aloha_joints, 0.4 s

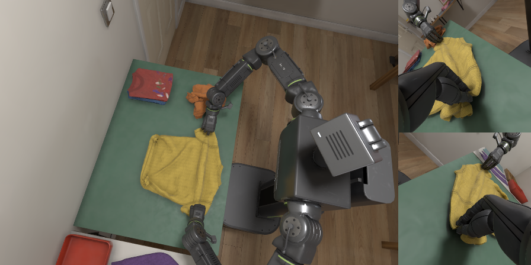R joints 73 64 -107 111 106 -38 -62, 383 -190 28, 0 0 -100, -1 100 0, 0, tips 11 32 106, 20 41 105, 4 45 106, -10 38 102, -24 40 92. L joints 38 70 -67 116 95 -50 -59, 356 207 28, 0 0 -100, -1 100 0, 0, tips 10 -32 106, 14 -44 106, 4 -44 106, -11 -39 102, -23 -40 92. Torso joints 717. Base. Camera 423 269 1155, 1 -36 -93, -98 -20 7
[0.655, 1.214, -1.170, 2.027, 1.656, -0.865, -1.022, 0.00, 0.010, -0.032, 0.106, 0.014, -0.044, 0.106, 0.004, -0.044, 0.106, -0.011, -0.039, 0.102, -0.023, -0.040, 0.092, 1.279, 1.124, -1.866, 1.943, 1.854, -0.671, -1.074, 0.00, 0.011, 0.032, 0.106, 0.020, 0.041, 0.105, 0.004, 0.045, 0.106, -0.010, 0.038, 0.102, -0.024, 0.040, 0.092, 0.717, 0.000, 0.000, 0.000]

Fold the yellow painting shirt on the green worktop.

[0.654, 1.214, -1.171, 2.028, 1.653, -0.864, -1.019, 0.00, 0.015, -0.057, 0.096, 0.016, -0.029, 0.100, 0.004, -0.038, 0.103, -0.010, -0.038, 0.103, -0.023, -0.040, 0.092, 1.299, 1.128, -1.868, 1.968, 1.828, -0.681, -1.034, 0.00, 0.014, 0.056, 0.096, 0.017, 0.031, 0.101, 0.004, 0.038, 0.103, -0.010, 0.038, 0.102, -0.023, 0.041, 0.092, 0.717, 0.000, 0.000, 0.000]
